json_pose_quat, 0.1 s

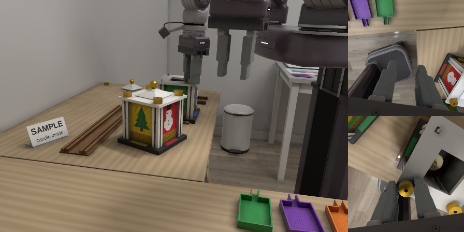R 335 11 132, 0 0 -100, 39 -92 0, 28. L 303 346 217, 0 0 -100, 87 -50 0, 32. Base. Camera 452 899 314, -7 -95 -32, -100 7 3
{"right": {"position": [0.335, 0.011, 0.132], "rotation": [0.002, -0.980, -0.197, 0.000], "gripper": 0.028}, "left": {"position": [0.303, 0.346, 0.217], "rotation": [0.002, 0.866, 0.500, 0.001], "gripper": 0.032}, "base": [0.000, 0.000, 0.000]}

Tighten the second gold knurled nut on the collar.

{"right": {"rotation": [0.001, -0.980, -0.197, 0.000]}}
